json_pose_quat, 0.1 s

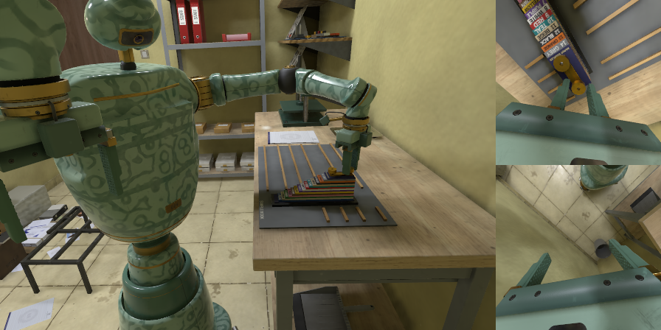R 386 -334 283, 0 0 -100, 0 100 0, 110. L 557 323 113, -1 0 -100, 20 98 0, 33. Base. Camera 753 -461 463, -53 75 -40, 82 56 -5
{"right": {"position": [0.386, -0.334, 0.283], "rotation": [0.001, 0.000, -1.000, 0.000], "gripper": 0.110}, "left": {"position": [0.557, 0.323, 0.113], "rotation": [0.005, -0.101, -0.995, 0.000], "gripper": 0.033}, "base": [0.000, 0.000, 0.000]}

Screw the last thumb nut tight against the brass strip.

{"left": {"position": [0.557, 0.323, 0.114], "rotation": [0.004, 0.146, -0.989, -0.001]}}
